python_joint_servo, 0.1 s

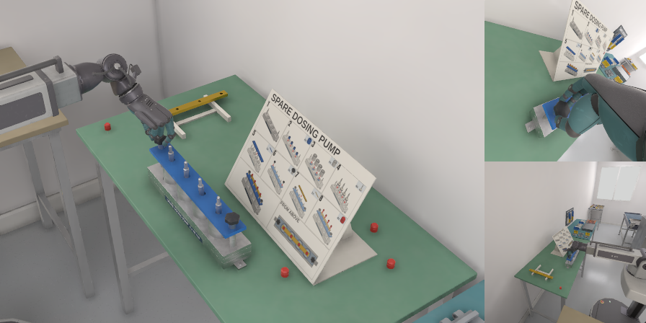R joints -7 90 47 -32 -71 65, 656 -12 141, 2 2 -100, 61 -79 -1, 26, tips 15 26 121, 24 68 123, 5 66 122, -8 28 65, -16 31 57. Torso joints 695. Base. Camera 146 -1387 1220, 38 68 -63, 87 -49 -1
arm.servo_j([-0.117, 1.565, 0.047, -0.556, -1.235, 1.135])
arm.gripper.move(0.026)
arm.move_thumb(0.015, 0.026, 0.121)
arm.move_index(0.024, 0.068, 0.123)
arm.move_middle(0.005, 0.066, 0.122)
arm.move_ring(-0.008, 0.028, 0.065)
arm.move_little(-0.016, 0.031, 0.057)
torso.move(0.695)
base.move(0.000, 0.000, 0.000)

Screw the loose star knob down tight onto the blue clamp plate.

arm.servo_j([-0.160, 1.565, 0.098, -0.641, -1.545, 1.556])
arm.gripper.move(0.011)
arm.move_thumb(0.020, 0.060, 0.106)
arm.move_index(0.022, 0.050, 0.118)
arm.move_middle(0.005, 0.051, 0.115)
arm.move_ring(-0.008, 0.028, 0.064)
